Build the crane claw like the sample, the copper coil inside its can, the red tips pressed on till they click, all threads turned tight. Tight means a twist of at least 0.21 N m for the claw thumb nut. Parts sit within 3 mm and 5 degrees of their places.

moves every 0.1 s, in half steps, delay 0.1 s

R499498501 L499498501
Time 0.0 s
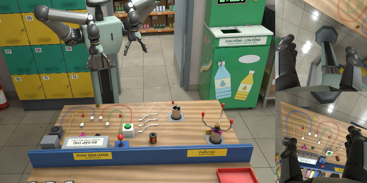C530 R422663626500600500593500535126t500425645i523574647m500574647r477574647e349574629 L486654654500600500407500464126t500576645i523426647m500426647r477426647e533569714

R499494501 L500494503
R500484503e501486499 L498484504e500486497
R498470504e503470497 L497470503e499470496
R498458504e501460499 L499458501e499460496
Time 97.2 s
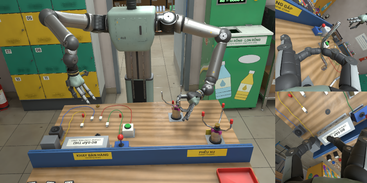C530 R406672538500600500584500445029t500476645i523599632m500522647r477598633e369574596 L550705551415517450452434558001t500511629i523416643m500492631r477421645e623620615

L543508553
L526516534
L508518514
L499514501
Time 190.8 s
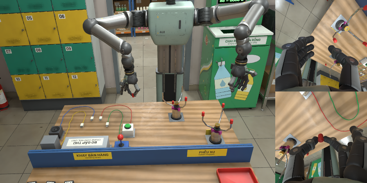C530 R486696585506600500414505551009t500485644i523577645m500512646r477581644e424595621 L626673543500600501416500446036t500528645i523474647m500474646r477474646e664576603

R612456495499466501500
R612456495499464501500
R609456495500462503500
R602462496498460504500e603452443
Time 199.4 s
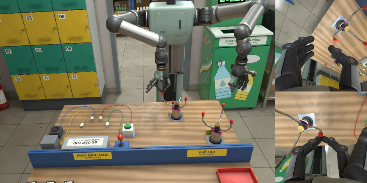C530 R526691581502600498400502502000t500491643i523599633m500508646r477596635e460588597 L627673543500600500416500446036t500528645i523474647m500474646r477474646e664577603

R494482503t500499500m500502500
R496478504i500501499m500502500
R497476506t500496500i500502498m500505500r500501499
R500464508t500492501i500504497m500508501r500504497
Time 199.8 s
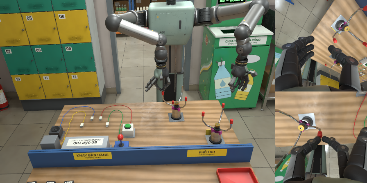C530 R526688581502600498400502502002t500490644i523597634m500510646r477596634e459585597 L627673543500600501416500446036t500528645i523474647m500474646r477474646e664577603

R505458517t500488501m500510500r500505496
R517494539499502501500m500508500
R526538561i500503497r500503498e532518484
R532564571499502501500e546540476
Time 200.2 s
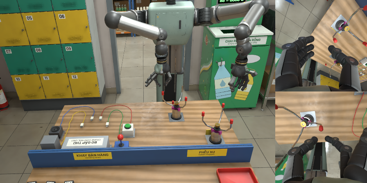C530 R529684586501600498400501503022t500480645i523601631m500519646r477601631e462584597 L627673543500600500416500446036t500528645i523474647m500474646r477474646e664577603

R537576575499502501500r500501499e555556474
R535578574r500501499
R537580572
R538578571500500500500
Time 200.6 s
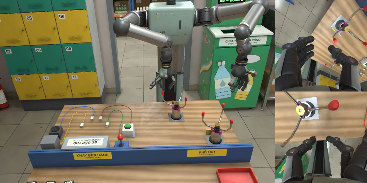C530 R537702602500600497400500504025t500478645i523602629m500521646r477601631e475598591 L627673543500600501416500446036t500528645i523474647m500474646r477474646e664577603

R540578570
R538580565503498500500
R534578558503496500500
R524574543503496500500
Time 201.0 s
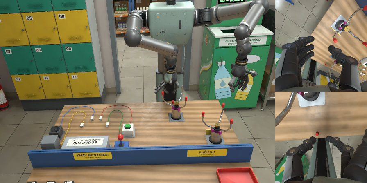C530 R546720616499600498400499503026t500478645i523602629m500521646r477601630e490614591 L627673543500600500416500446036t500528645i523474647m500474646r477474646e664577603

R514564527501496499500
R505546514501498499500
R498526504
R499510501
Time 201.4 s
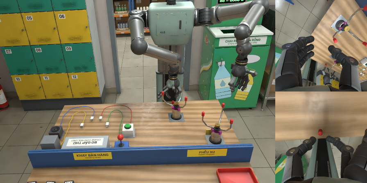C530 R549731621499600500400499500026t500478645i523602629m500521646r477601630e493622592 L627673543500600500416500446036t500528645i523474647m500474646r477474646e664577603

hold
hold
hold
hold
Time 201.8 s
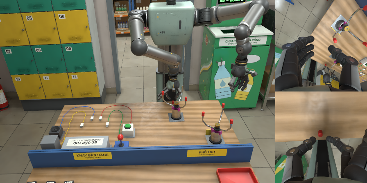C530 R549733621500600500400500500026t500478645i523602629m500521646r477601630e493623592 L627673543500600501416500446036t500528645i523474647m500474646r477474646e664577603

hold
R499498501
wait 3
R500508503
R500518503
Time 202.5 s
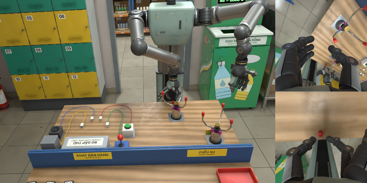C530 R549733621500600500400500500026t500478645i523602629m500521646r477601630e493623592 L627673543500600501416500446036t500528645i523474647m500474646r477474646e664577603

R498528504
R500532503t500501500m500499500
R500526503t500504500m500495500
R497516503
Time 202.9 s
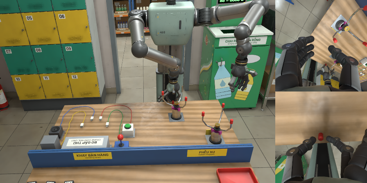C530 R549740621500600500400500500023t500479645i523602629m500520646r477601630e494628594 L627673543500600501416500446036t500528645i523474647m500474646r477474646e664577603

R497506503t500504500m500495500
Rt500504500m500495500
Rt500504500m500495500
Rt500504500m500495500
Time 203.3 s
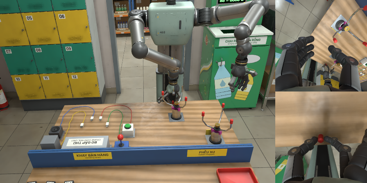C530 R549741621500600500400500500013t500483645i523602629m500514647r477601630e494628594 L627673543500600501416500446036t500528645i523474647m500474646r477474646e664577603

Rt500504500m500498500
Rt500502499i500499501m500495498r500501499
Rt500505497i500495504m500489495r500498501
Rt500508496i500494505m500485493r500495504
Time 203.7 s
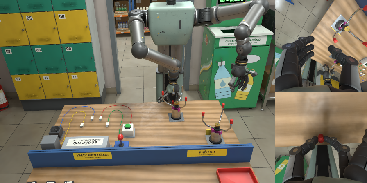C530 R549741621500600500400500500010t500484645i523601630m500512646r477600632e494628594 L627673543500600501416500446036t500528645i523474647m500474646r477474646e664577603

Ri500494505r500493506
Rt500508497i500494505r500494504
Rt500510496i500493505m500483493
R500492503t500517493i500493505m500474487r500498501
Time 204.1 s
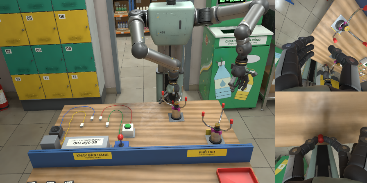C530 R549741621500600500400500500009t500485644i523594636m500511646r477591638e494628594 L627673543500600501416500446036t500528645i523474647m500474646r477474646e664577603

R500482503t500519491i500493504m500471484r500494503
R499462501i500493504r500493504
R499438499501500499500t500519491i500493504r500493504e492452488
R503416489503502497500i500493504r500493504
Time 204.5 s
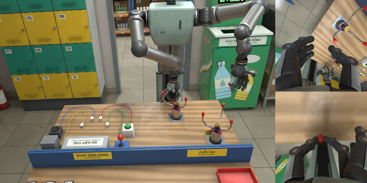C530 R549735621500600500400500501008t500486644i523586641m500511646r477585641e494626593 L627673543500600501416500446036t500528645i523474647m500474646r477474646e664577603

R511400482504502499500i500494503
R515390472
R520388465501500501500
R523388460501498501500i500498501r500498500
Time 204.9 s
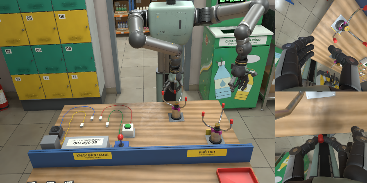C530 R553710615501600502400501502008t500486644i523580644m500511646r477580645e491606590 L627673543500600501416500446036t500528645i523474647m500474646r477474646e664576603

R524388456501496504500e510400502
R525394453500492506500e526390511
R527406453500490506500e526410514
R523448463498490504500
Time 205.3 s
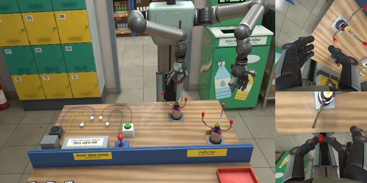C530 R559687604497600502400497497008t500486644i523578645m500511646r477578645e495585592 L627673543500600501416500446036t500528645i523474647m500474646r477474646e664576603

R514492474498492504500
R506512486497496503500
R500514497
R497508503
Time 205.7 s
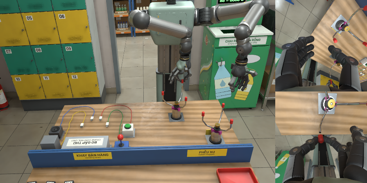C530 R561687600495600501400495493008t500486644i523578645m500511646r477578644e499584592 L627673543500600501416500446036t500528645i523474647m500474646r477474646e664576603

R497502503
hold
hold
R500500503
R500502503
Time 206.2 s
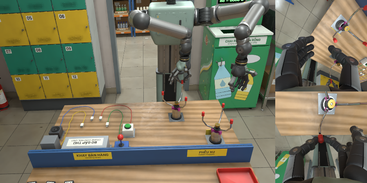C530 R561687600495600501400495493008t500486644i523578645m500511646r477578644e499585592 L627673543500600500416500446036t500528645i523474647m500474646r477474646e664576603

R498504504499500501500
R498506504494500503500
R500508503493500504500
R501510504493500504500
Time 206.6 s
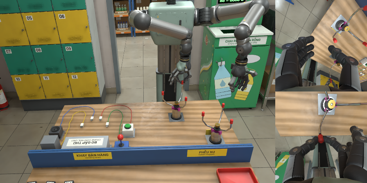C530 R561689600494600498400493493008t500486644i523578645m500511646r477578644e502585592 L627673543500600501416500446036t500528645i523474647m500474646r477474646e664576603

R500510503493500504500
R498510504
R497508503499500501500
R497508503
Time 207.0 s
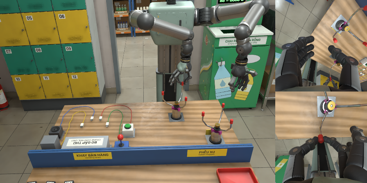C530 R561691600491599495401491493007t500486644i523578645m500511646r477578644e505586593 L627673543500600500416500446036t500528645i523474647m500474646r477474646e664576603

R496512501
R497516500
R497514500
R499510501
